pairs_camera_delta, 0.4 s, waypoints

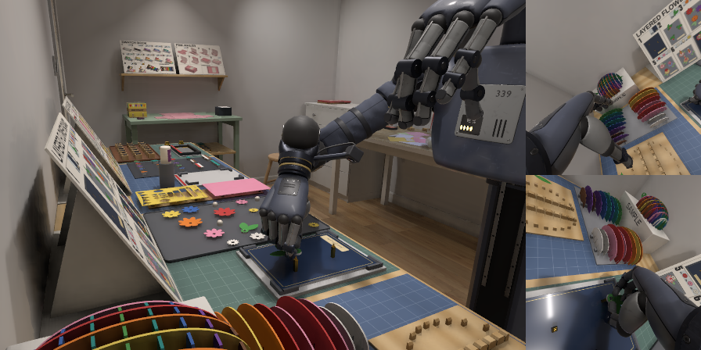R 52 139 634, -1 96 27, -30 25 -92, 3, tips 17 33 107, 18 58 108, 7 44 67, -10 42 60, -21 40 55. L 178 -65 365, -2 96 26, 88 -11 46, 96, tips 15 12 123, 21 -106 124, 4 -106 125, -13 -107 122, -28 -104 102. Base. Camera 345, 2 -96 -26

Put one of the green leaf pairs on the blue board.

R: position x=+0 y=+7 z=+2 grip=-3 thumb thumb_x=-1 thumb_y=+2 thumb_z=-2 index index_x=+0 index_y=-4 index_z=-3 middle middle_x=+0 middle_y=+0 middle_z=+0 ring ring_x=+0 ring_y=+0 ring_z=+0 little little_x=+0 little_y=+0 little_z=+0 | L: position x=+0 y=+0 z=+0 | base forward=+0 left=+0 turn_left=+0.0
